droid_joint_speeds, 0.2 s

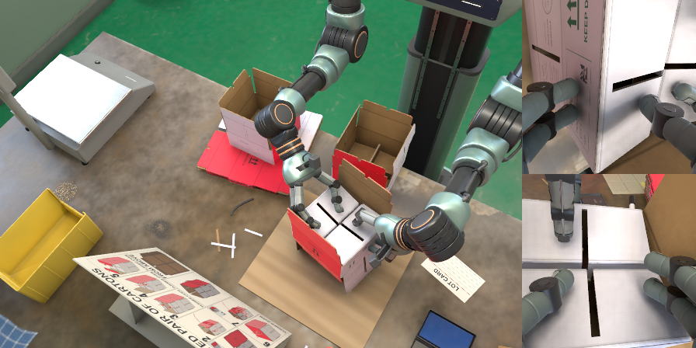R joints 6 -7 97 45 -75 10, 543 -25 198, 39 76 -52, 92 -32 23, 56, tips 0 -37 146, 12 36 147, -12 36 146. L joints 27 -6 78 29 -108 89, 530 72 177, -12 -53 -84, -18 -82 54, 48, tips 0 33 146, 12 -32 147, -12 -32 146. Torso joints 893. Base. Camera 943 203 1151, -37 -36 -85, -55 83 -12

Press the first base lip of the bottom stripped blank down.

[0.04, -0.07, -0.02, -0.28, -0.11, -0.02, 0.55, 0.000, 0.000, 0.000, 0.000, 0.000, 0.000, 0.000, 0.000, 0.000, -0.01, 0.01, -0.08, 0.01, 0.06, -0.04, 0.62, 0.000, 0.000, 0.000, 0.000, 0.000, 0.000, 0.000, 0.000, 0.000, 0.000, 0.000, 0.000, 0.00]
